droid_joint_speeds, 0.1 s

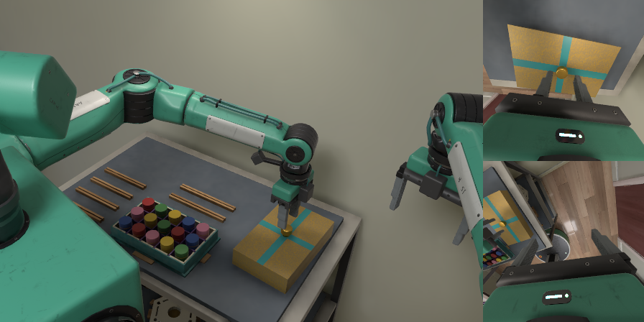R joints 103 45 -86 85 -82 104 -139, 647 -303 315, 0 0 -100, 0 -100 0, 110. L joints 92 12 -98 76 94 -83 -18, 652 -9 118, 0 0 -100, 99 15 0, 43. Torso joints 606. Base. Camera -39 -472 858, 61 55 -58, 70 -72 5

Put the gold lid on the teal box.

[0.00, 0.00, 0.00, 0.00, 0.00, 0.00, 0.00, 0.00, -0.03, 0.01, -0.01, 0.02, -0.03, 0.03, 0.02, 0.61, -0.001, 0.000, 0.000, 0.00]
